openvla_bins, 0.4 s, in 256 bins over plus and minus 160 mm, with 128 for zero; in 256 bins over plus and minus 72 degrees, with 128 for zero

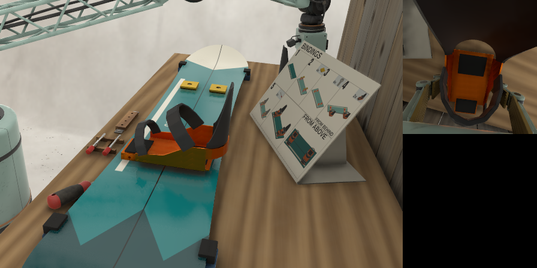R 404 -158 1425, 5 88 46, -2 -46 89, 123. Base. Camera 483, 7 -89 -46

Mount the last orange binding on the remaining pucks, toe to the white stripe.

125 108 118 128 129 129 165 128 128 128
